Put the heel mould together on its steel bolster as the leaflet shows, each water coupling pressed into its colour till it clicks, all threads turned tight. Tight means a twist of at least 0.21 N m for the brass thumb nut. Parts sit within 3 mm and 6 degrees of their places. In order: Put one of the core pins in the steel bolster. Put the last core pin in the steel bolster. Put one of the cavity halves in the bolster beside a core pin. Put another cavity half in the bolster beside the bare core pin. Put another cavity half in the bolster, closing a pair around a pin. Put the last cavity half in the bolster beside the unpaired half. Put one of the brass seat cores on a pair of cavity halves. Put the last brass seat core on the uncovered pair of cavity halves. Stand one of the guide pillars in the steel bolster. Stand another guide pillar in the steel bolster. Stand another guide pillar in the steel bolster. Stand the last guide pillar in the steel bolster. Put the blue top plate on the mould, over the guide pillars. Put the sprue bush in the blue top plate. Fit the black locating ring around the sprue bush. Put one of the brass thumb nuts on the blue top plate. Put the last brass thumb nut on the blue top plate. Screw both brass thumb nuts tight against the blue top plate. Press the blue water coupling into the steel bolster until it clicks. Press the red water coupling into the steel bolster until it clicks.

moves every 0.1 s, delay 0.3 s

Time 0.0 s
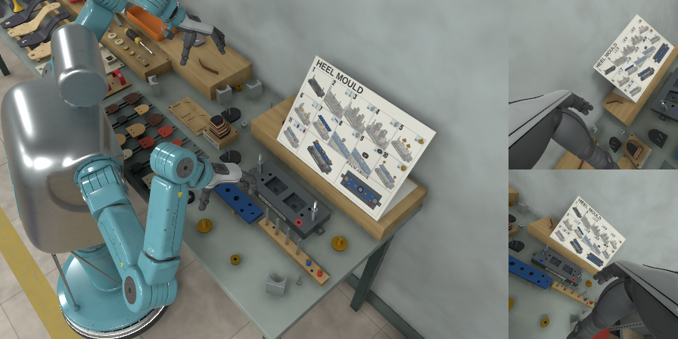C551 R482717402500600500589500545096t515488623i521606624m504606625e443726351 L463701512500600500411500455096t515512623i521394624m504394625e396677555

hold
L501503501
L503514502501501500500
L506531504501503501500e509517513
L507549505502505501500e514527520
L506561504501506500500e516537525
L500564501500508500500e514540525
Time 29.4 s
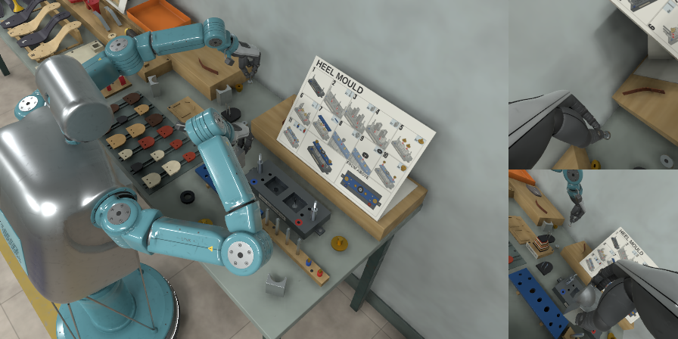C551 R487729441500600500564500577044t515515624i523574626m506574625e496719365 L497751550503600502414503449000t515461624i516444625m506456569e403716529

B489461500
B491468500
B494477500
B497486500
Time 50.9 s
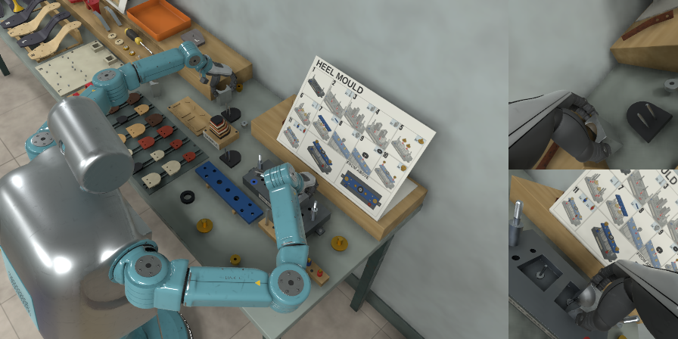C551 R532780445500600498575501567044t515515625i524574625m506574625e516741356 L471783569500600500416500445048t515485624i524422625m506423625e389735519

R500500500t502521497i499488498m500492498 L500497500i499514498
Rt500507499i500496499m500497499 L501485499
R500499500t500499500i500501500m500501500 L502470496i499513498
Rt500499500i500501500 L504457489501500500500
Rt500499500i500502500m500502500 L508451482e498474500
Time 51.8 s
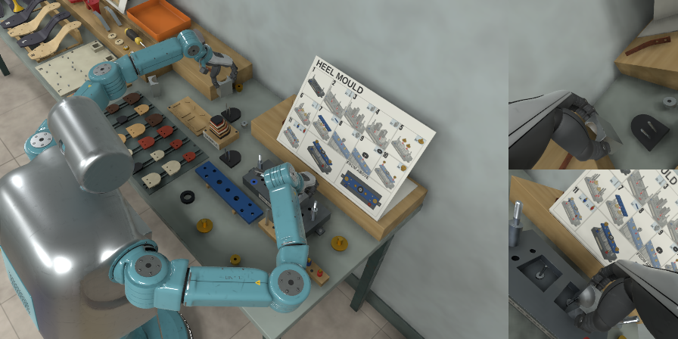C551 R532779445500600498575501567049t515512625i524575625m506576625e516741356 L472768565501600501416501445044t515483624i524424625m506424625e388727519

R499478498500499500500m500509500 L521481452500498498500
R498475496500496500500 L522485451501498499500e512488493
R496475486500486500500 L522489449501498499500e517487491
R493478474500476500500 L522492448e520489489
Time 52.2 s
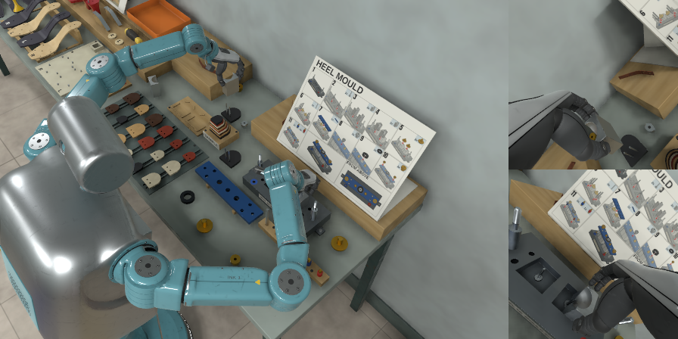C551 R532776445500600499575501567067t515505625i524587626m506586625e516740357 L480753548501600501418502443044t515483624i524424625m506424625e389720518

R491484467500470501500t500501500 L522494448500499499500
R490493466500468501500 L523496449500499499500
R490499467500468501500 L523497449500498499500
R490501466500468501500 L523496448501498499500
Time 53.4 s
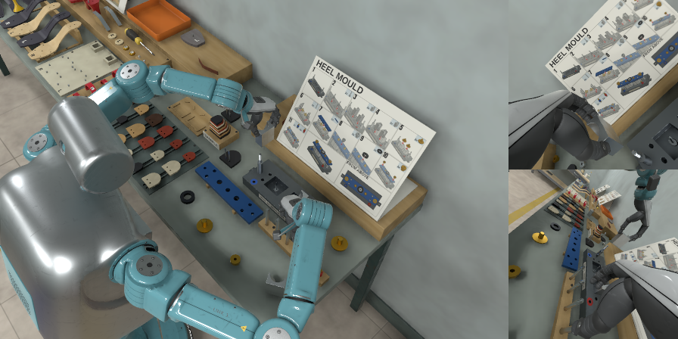C551 R521764411502600500472500596072t515503625i524590625m506590625e508735323 L507747483505600504423507437044t515483624i524424625m506424625e419711495

R490503466499467501500 L511541474500499499500
R490506466499468501500 L506543486
R490513468499470501500 L502536494
R492520471499473501500 L501524498e502518500
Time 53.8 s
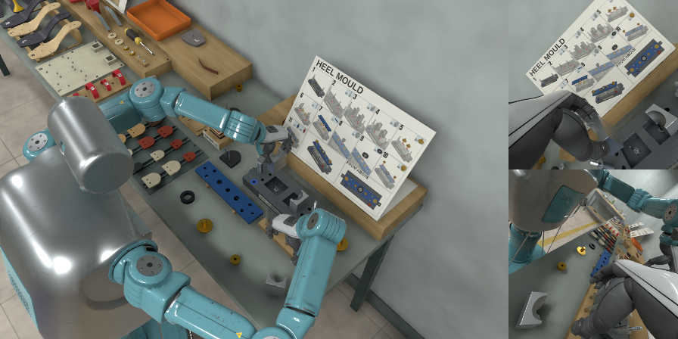C551 R517765396501600501431500573072t515503625i524591625m506590625e506734319 L515757464506600506424508435044t515483624i524424625m506423626e429715480

R495521481499482501500 L500512499e500512501
R497517492499492500500
R499510497499497500500
R500504499499499500500
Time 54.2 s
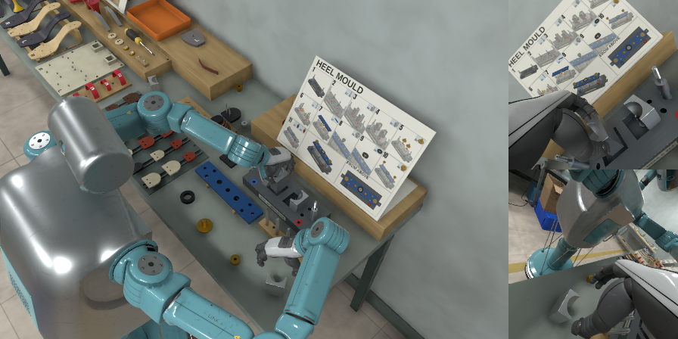C551 R513770383500600501407500536072t515503625i524591625m506590625e505734317 L517772460507600506425509435044t515483624i524423625m506423626e431724478

hold
hold
hold
hold
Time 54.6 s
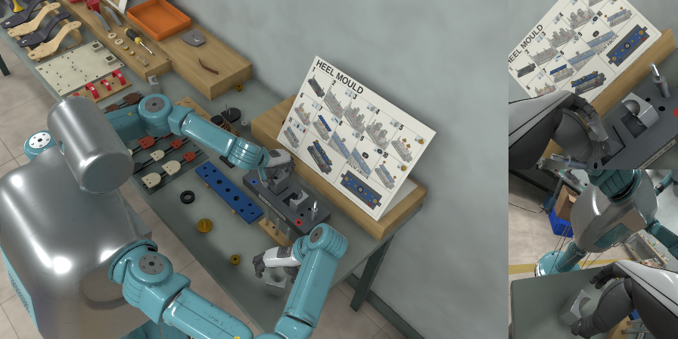C551 R512774381500600500404500529072t515503625i524591625m506590625e504735316 L517773460507600506425509435044t515483624i524424625m506423626e431726478

hold
R499505500t500504500i500495500m500495500 L499500501499500498500
R499510500 L498500501498501496500
R499513500t500504500m500495500 L498501501498501497500
R499514500t500504500i500495500m500495500
R500513499t500504500i500495500m500495500 L499501498
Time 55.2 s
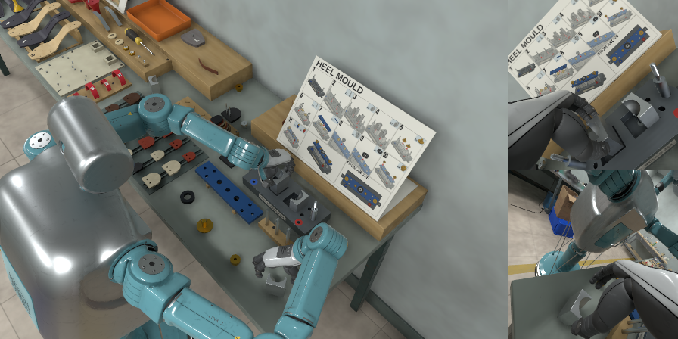C551 R512775381500600500404500529071t515504625i524590625m506589625e504735316 L517773460508600505425509435044t515483624i524424625m506423626e431726479

R500512499t500504500i500495500m500495500 L499501498
R500509500t500504500i500495500m500495500 L500503500498500502500
R500506500t500504500i500495500m500495500 L502505502496500504500
Rt500504500i500495500m500495500 L504506502496500504500
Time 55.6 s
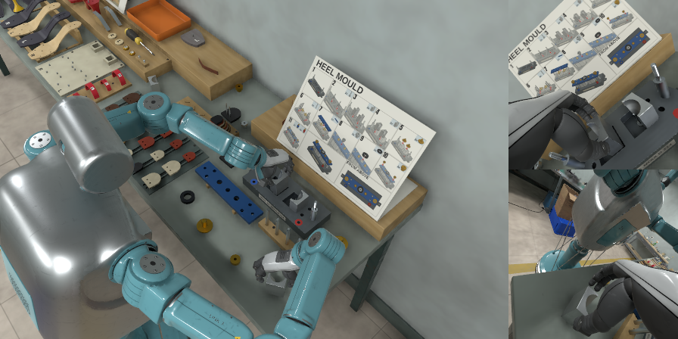C551 R512781381500600500404500529059t515509625i524583625m506583625e504736316 L517773460510599503424510435044t515483624i524424625m506423626e430727481

Rt500504500i500495500m500495500 L504507501497500504500
Rt500504500i500498500m500501500 L502507501498500502500
Rt500509499i499496499m500496499 L501506500
Rt501519497i499492498m500492497
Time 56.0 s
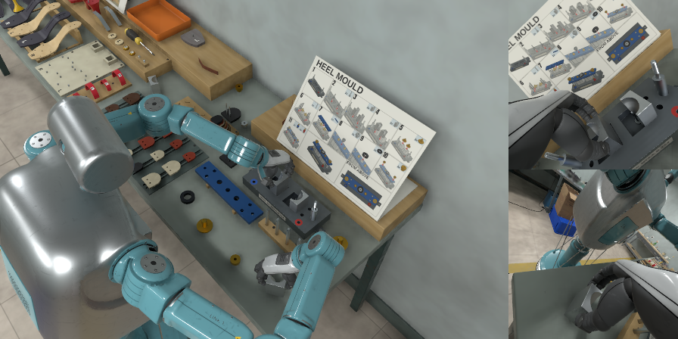C551 R512784381500600500404500529049t515513625i524577626m506577625e504737316 L517776460506600499424504435044t515482624i524423625m506423626e431728480

Rt502527494i499487497m500487496 L500500500
hold
Rt502527494i499486497m499486496
hold
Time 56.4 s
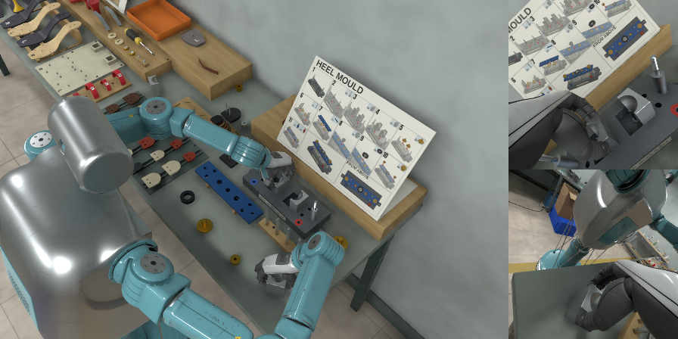C551 R512784381500600500404500529046t515515624i524576625m506576625e504737316 L518778460504600498424502435044t515483624i524423625m506423626e431729479

hold
R500486501500501500500 Lt501486498i499507499m500507498
R500471504500503500500 Lt500499500i500501500m500501500
R501459511500510500500 Lt500501500i500499500m500499500
R503454520500517501500 Lt500501500i500498500m500498500
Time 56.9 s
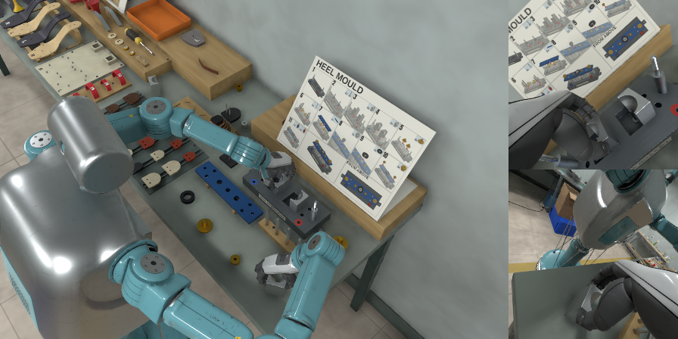C551 R512784381500600500404500529044t515516624i524575625m506575625e504737316 L518778460504600498424502435044t515483624i524423625m506423626e431729479

R505459528501524501500 Lt500501500i500498500m500498500
R506468534501529501500 L500498500t500502500i500497500m500497500
R506476536501532501500e505494508 L500491500t500508500i500492500m500492500
R506482537501532501500 L499484500t500512500i500488500m500489500
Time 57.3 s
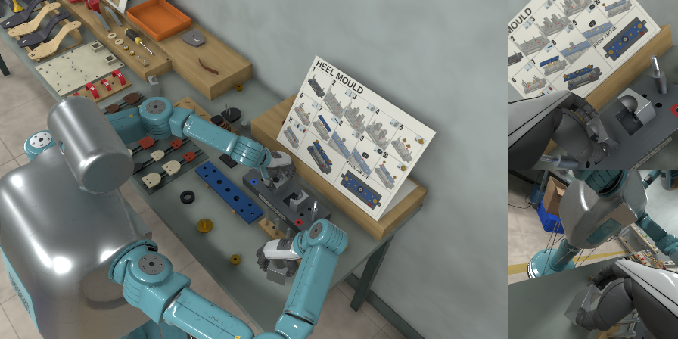C551 R513768385500600500409500542044t515516624i524575625m506575625e505735318 L518778460504600498424502435048t515485624i524422626m506422626e431729479

R506487537501532501500 L498478502500499500500t500510500i500491500
R506491537502532500500 L495477506500498500500
R505493536502532500500 L483481518500495501500t501501500e489486518
R505495536502532500500 L470486530500491501500e480488532
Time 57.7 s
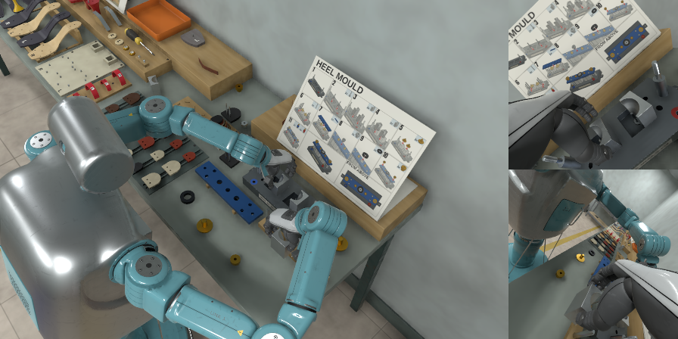C551 R515757400498600501436498577044t515516624i524575625m506575625e508733322 L518774460504600498424502435063t515492625i524414626m506414626e431728479

R505495537502532499500 L463492539500489500500e474493539
R506496537502532499500 L461498541500488501500e472498538
R506496536502532499500 L460500542500488501500e471499535
R506497536502532499500 L460501541500488501500e469500532
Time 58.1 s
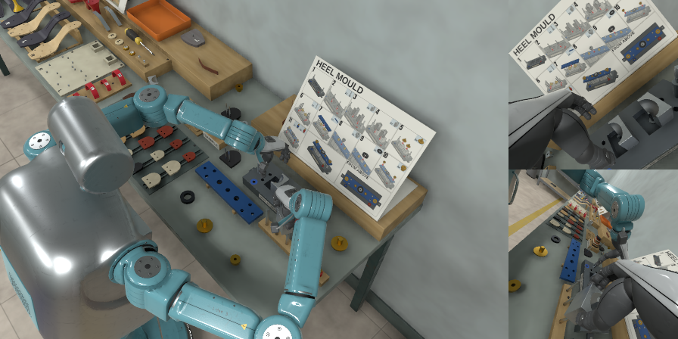C551 R518754415498600504478496598044t515516624i524575625m506575625e510732326 L511766467504600498429502429072t515497625i524410626m506410626e427722487

R505498537501532499500 L460500542500488501500e468499529
R506500537501532499500 L460500542500488502500
R507506537501532498500 L461501542500488502500
R506513534501531498500 L461500541500488501500
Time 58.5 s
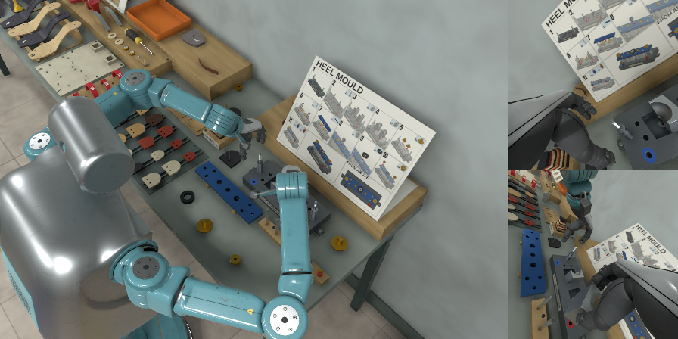C551 R521752431501600506524494597044t515516624i524575625m506575625e514731337 L495765485505600499442502418072t515497625i524410626m506410626e414722502

R505524526501524498500 L461500541500488501500e466500519
R504534517501516498500 L461500541500488501500e464498517
R504534507500509499500 L461499540500488501500e463499515
R502528501 L461499540500488501500e465499512
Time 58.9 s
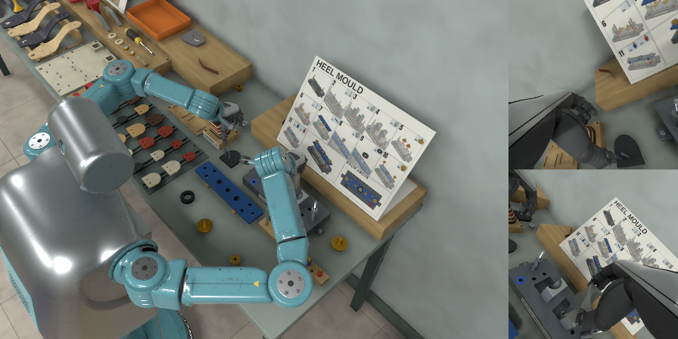C551 R524755446504600506565493576044t515516624i524575625m506575625e516730355 L478766503504600500457501410072t515497625i524410626m506410626e400723513

R500521499 L461499541500488501500
R500517498 L461500541500488501500
R501509499 L461500541500488501500
L461500541501488501500
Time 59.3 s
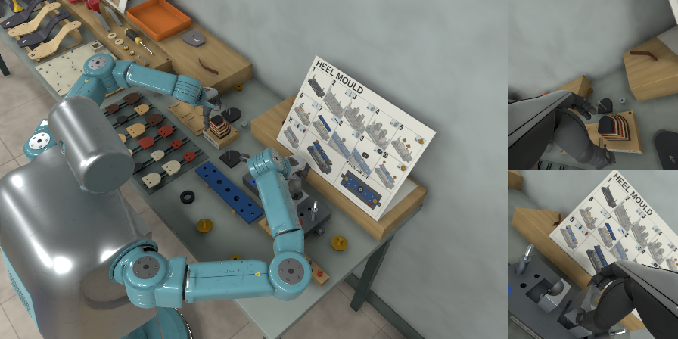C551 R525768451506600506576492565044t515516624i524575625m506575625e516736360 L462765521503600500474501403072t515497625i524410626m506410626e384722520

R500500500 L461499541501488501500e470499502
L461499541500488501500
L461499541500488500500
L461501541500488500500
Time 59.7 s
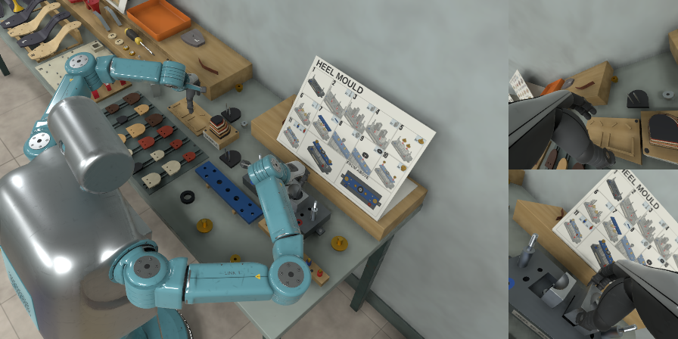C551 R525772450506600506576492565044t515516624i524575625m506575625e516738360 L445765538502600501491501400072t515497625i524410626m506410626e370724523

R500499500 L461500541500488501500
L461499541500488501500
L461500541500488501500e484499498
L461503540500488500500e486499498
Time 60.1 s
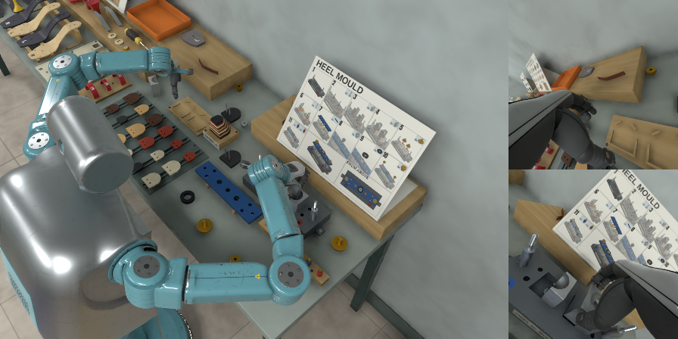C551 R525773450506600506576492565044t515516624i524575625m506575625e516738359 L429765556502600500509500400072t515497625i524410626m506410626e358725523

L465511536500489500500e491502499
L471520530501491501500
L482521519501495501500
L492517508
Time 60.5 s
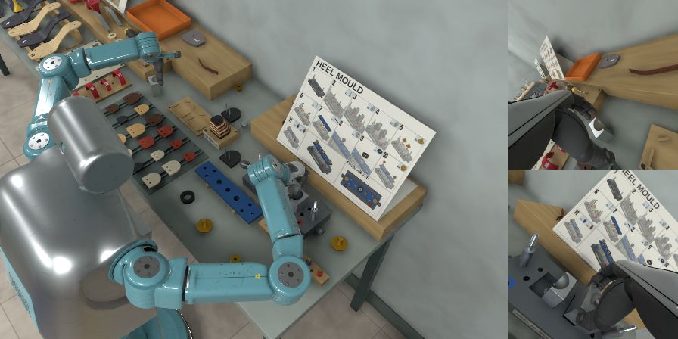C551 R525773450506600505576492565044t515516624i524575625m506575625e516738359 L413765574501600500527500404072t515497625i524410626m506410626e351725523

L498509502
hold
hold
hold
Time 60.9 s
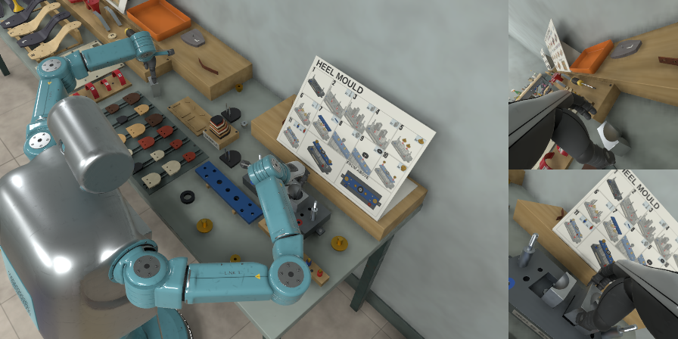C551 R525773450506600505576492565044t515516624i524575625m506575625e516738359 L404773583500600500535500406072t515497625i524410626m506410626e349727523

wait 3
R501501500500499500500
R502503500
R502504499
R501504499
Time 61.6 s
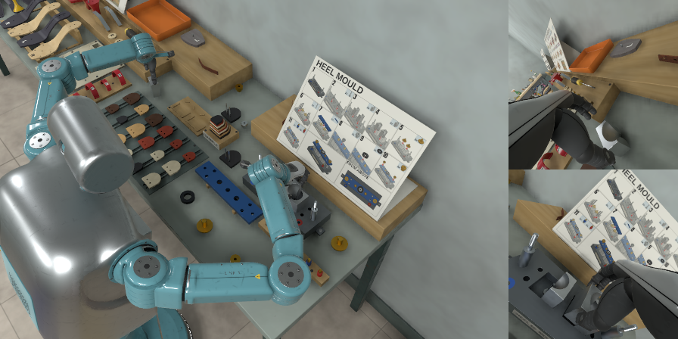C551 R525773450506600506576492565044t515516624i524575625m506575625e516738359 L404774583500600500535500406072t515497625i524410626m506410626e349728523

R499503499
R499503499
R500504500498500502500
R502505502497500504500
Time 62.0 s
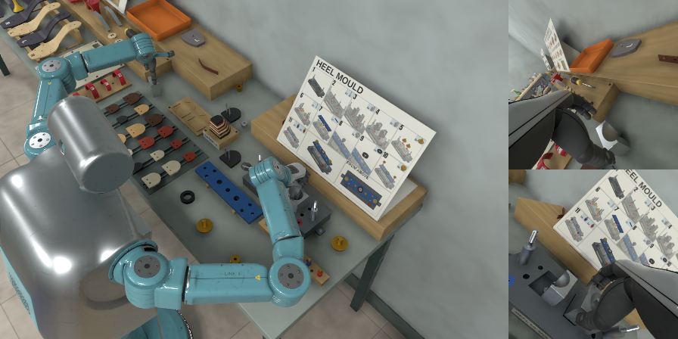C551 R526775450506600506575492566044t515516624i524575625m506575625e516739359 L404774583500600500535500406072t515497625i524410626m506410626e349728523

R503506503496500505500
R502507502497500504500
R501507501e500499503
R500506501
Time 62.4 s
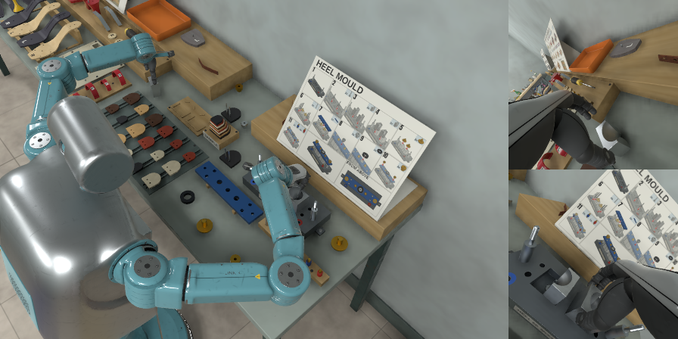C551 R526777450502600503575496566044t515516624i524575625m506575625e516739360 L404774583500600500535500406072t515497625i524410626m506410626e349728523

R500503500500500500500
R500500500
hold
hold
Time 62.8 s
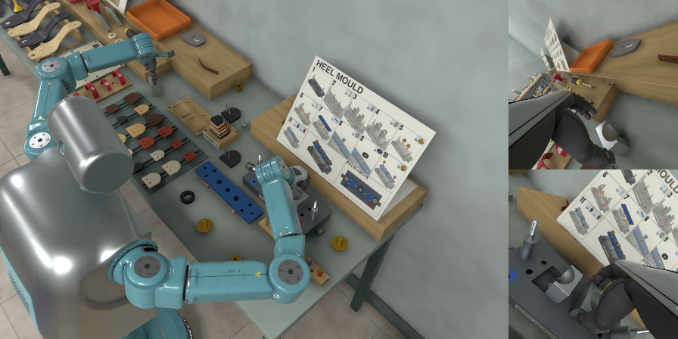C551 R526780451500600501575500566044t515516624i524575625m506575625e516739361 L404774583500600500535500406072t515497625i524410626m506410626e349728523

hold
Rt501514498i499493499m500493499
Rt501500500i500499500m500499500
Rt500499500i500501500m500501500
Rt500499500i500502500m500502500
Rt500499500i500502500m500502500
R500498500t500498500i500503500m500503500
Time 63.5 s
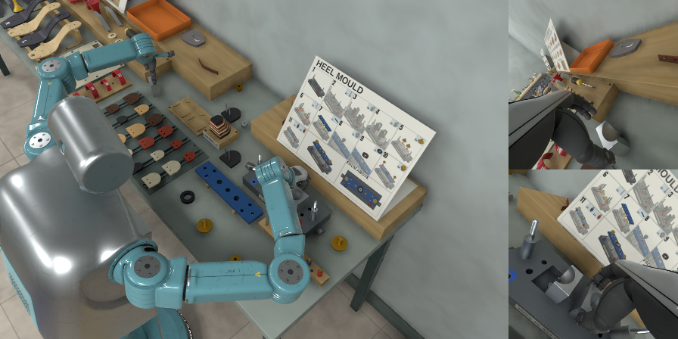C551 R527780451500600500575500566046t515515625i524575625m506575625e516739361 L404774583500600500535500406072t515497625i524410626m506410626e349728523

R500492500t500493500i500508500m500508500
R500486500t500494500m500508500
R500482500t500496500
R502481497500498500500t500499500
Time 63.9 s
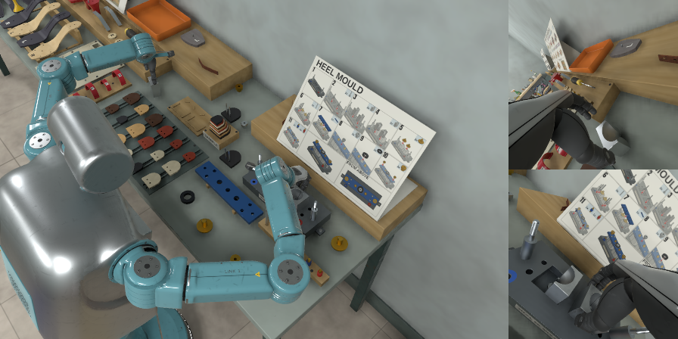C551 R527779451500600500575500566051t515512625i524578625m506578625e516739361 L404774583500600500535500406072t515497625i524410626m506410626e349728523

R511484488500489500500i500501500
R522488477500481500500t500501500
R529496469500475500500
R532503467500472500500
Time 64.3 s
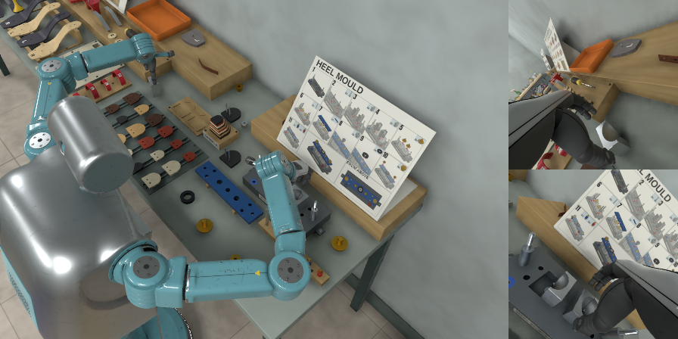C551 R527772450500600500575500567063t515507625i524585625m506585625e516736361 L404774583500600500535500406072t515497625i524410626m506410626e349728523

R533507466500471500500
R533509465500471500500
R533508465500470500500
R532508466500470500500
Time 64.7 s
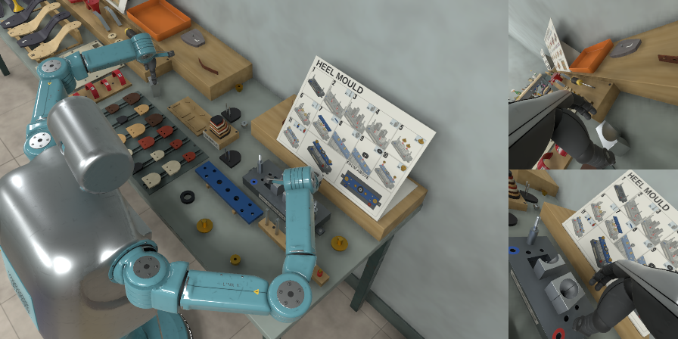C551 R538770439500600500548500588063t515508625i524585625m506586625e515736347 L404774583500600500535500406072t515497625i524410626m506410626e349728523

R530512468500472500500
R527516471500475499500e503501512
R518517481499483499500
R509515491499492499500
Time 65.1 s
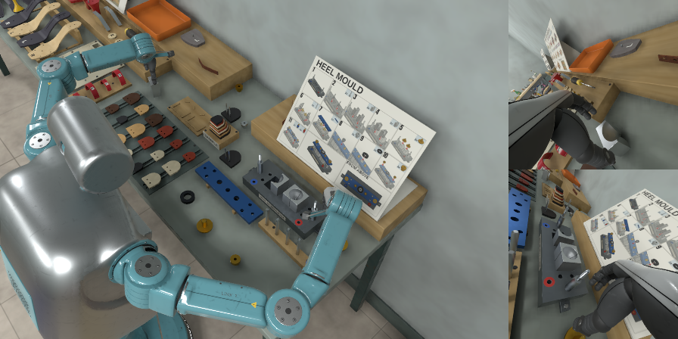C551 R551773424500600500508500600063t515508625i524585625m506586625e514738341 L404774583500600500535500406072t515497625i524410626m506410626e349728523

R502509497499497500500
R501503499
hold
hold
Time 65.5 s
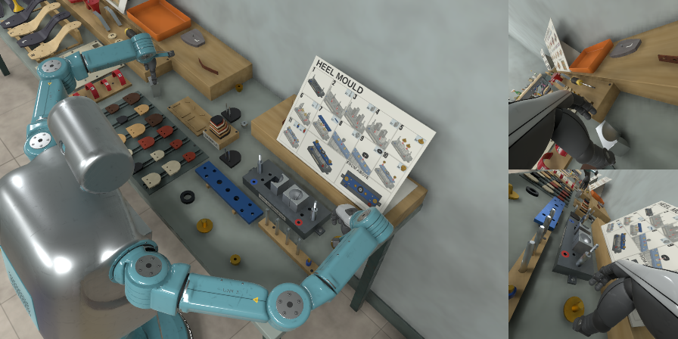C551 R559780415500600500482500598063t515508625i524585625m506586625e515739345 L404774583500600500535500406072t515497625i524410626m506410626e349728523

hold
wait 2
L501506499500499500500t500496500i500504500m500505500
L501511499
L501514499i500504500
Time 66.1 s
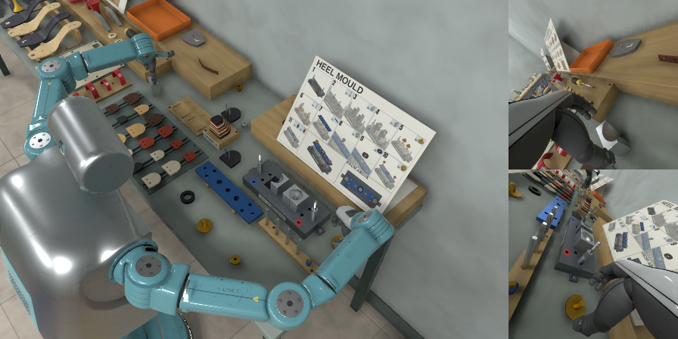C551 R560781415500600500482500598063t515508625i524585625m506586625e515739345 L404774583500600500535500406072t515497625i524410626m506410626e349728523

L500514499t500496500i500504500m500505500
L500513499i500504500m500505500
L500512500t500496500i500504500m500505500
L500509500t499496500i500504500m500506500
